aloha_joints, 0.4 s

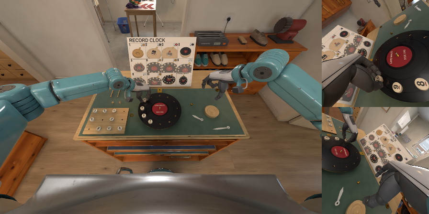R joints 49 57 -40 119 62 -73 18, 472 -234 176, 0 0 -100, 86 51 1, 47, tips 15 5 124, 15 89 124, 6 43 74. L joints 75 37 -89 93 66 -43 12, 519 93 67, 0 0 -100, -65 76 -1, 15, tips 14 -28 125, 24 -57 125, 6 -60 125. Torso joints 365. Base. Head 0 55. Camera 121 0 551, 57 0 -82, 0 -100 0
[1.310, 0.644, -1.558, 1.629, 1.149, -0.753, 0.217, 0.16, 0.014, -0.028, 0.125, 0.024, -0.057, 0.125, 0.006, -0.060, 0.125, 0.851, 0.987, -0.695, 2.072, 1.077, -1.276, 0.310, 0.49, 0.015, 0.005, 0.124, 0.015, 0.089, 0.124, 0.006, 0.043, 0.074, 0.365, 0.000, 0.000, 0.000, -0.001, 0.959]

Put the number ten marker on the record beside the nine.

[1.286, 0.633, -1.562, 1.602, 1.151, -0.723, 0.192, 0.01, 0.015, -0.033, 0.123, 0.023, -0.055, 0.124, 0.006, -0.059, 0.124, 0.851, 0.987, -0.695, 2.072, 1.077, -1.276, 0.309, 0.49, 0.015, 0.005, 0.124, 0.015, 0.089, 0.124, 0.006, 0.044, 0.075, 0.365, 0.000, 0.000, 0.000, -0.004, 0.960]
